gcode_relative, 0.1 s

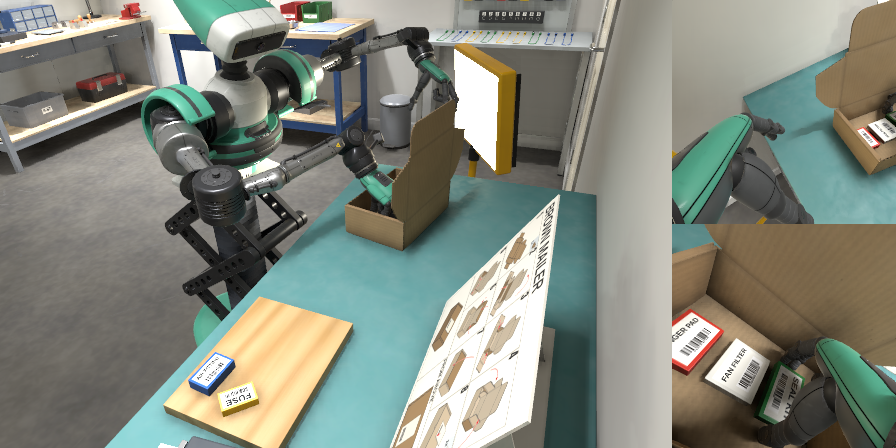R 539 -25 17, 2 1 -100, 100 -6 2, 81, tips 15 -2 124, 24 94 125, 7 94 125, -10 41 62, -22 39 56. L 486 311 186, -2 -43 -90, -100 7 -1, 96, tips 15 12 123, 24 -106 124, 6 -106 125, -10 -40 66, -21 -39 60. Base. Camera 972 -897 616, -48 70 -53, 84 54 -5

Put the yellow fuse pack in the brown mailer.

T1 G91 G1 X0.2 Y0.1 Z3.6 A0.0 B0.0 C0.0 S80.9
T1 M100 (little) -0.5 -0.4 1.5
